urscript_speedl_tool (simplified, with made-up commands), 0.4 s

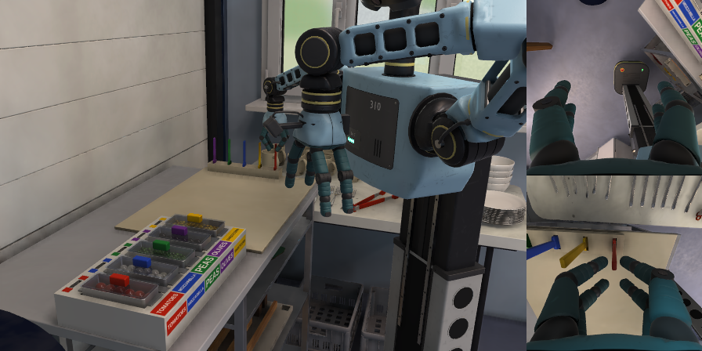R 46 485 1794, 0 100 0, 96 0 -27, 15, tips 18 -16 131, 19 15 131, -19 16 131, -19 -16 131. L 89 280 762, 0 100 0, -36 0 93, 112, tips 19 66 131, 19 -66 131, -19 -66 131, -19 66 131. Base. Camera 619, 0 32 95, 100 -1 0

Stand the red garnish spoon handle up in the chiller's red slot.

right: speedl(in_tool([0.000, 0.000, 0.000, 0.00, 0.00, 0.00]), a=5)
right: rq_move(255)
right: set_thumb([0.000, 0.011, 0.000])
right: set_index([0.000, -0.012, 0.000])
right: set_middle([0.000, -0.010, 0.000])
right: set_ring([0.000, 0.008, 0.000])
left: speedl(in_tool([0.000, 0.000, 0.000, 0.00, 0.00, 0.00]), a=5)
left: rq_move(0)
left: set_thumb([0.000, 0.000, 0.000])
left: set_index([0.000, 0.000, 0.000])
left: set_middle([0.000, 0.000, 0.000])
left: set_ring([0.000, 0.000, 0.000])
set_base([0.000, 0.000, 0.000])
